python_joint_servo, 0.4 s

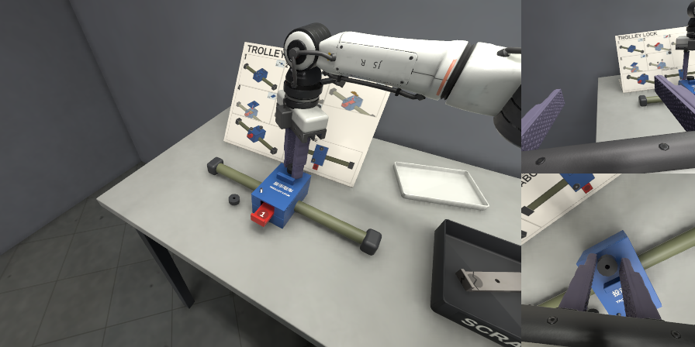R joints 99 16 -99 66 -79 88 122, 563 -100 885, 0 0 -100, -96 -28 0, 34. L joints -14 42 56 114 114 -70 139, 426 414 1056, 81 -58 -7, -58 -81 3, 128. Torso joints 278. Base. Camera 153 -4 1252, 73 -3 -68, -5 -100 0
right.servo_j([1.734, 0.287, -1.722, 1.145, -1.387, 1.544, 2.130])
right.gripper.move(0.034)
left.servo_j([-0.249, 0.731, 0.979, 1.997, 1.984, -1.216, 2.424])
left.gripper.move(0.128)
torso.move(0.278)
base.move(0.000, 0.000, 0.000)

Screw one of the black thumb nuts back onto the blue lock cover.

right.servo_j([1.742, 0.288, -1.690, 1.140, -1.395, 1.577, 1.701])
